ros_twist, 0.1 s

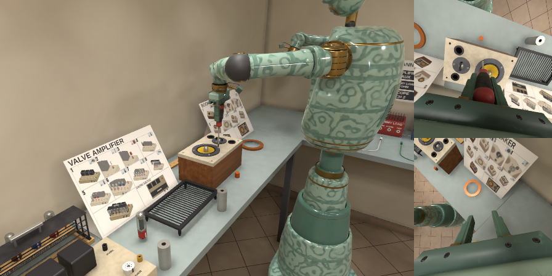R 404 -390 394, 24 38 -89, 83 -55 -1, 40. L 454 250 297, 1 0 -100, -7 100 0, 29. Base. Camera -181 1318 735, 50 -77 -40, -84 -55 0

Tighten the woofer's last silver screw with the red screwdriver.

right_twist: {linear: {x: 0.000, y: 0.000, z: 0.000}, angular: {x: 0.00, y: 0.00, z: 0.00}}
right_gripper: {position: 0.040}
left_twist: {linear: {x: -0.009, y: -0.004, z: 0.007}, angular: {x: 0.00, y: -0.04, z: 1.70}}
left_gripper: {position: 0.000}
cmd_vel: {linear: {x: 0.000, y: 0.000}, angular: {z: 0.00}}
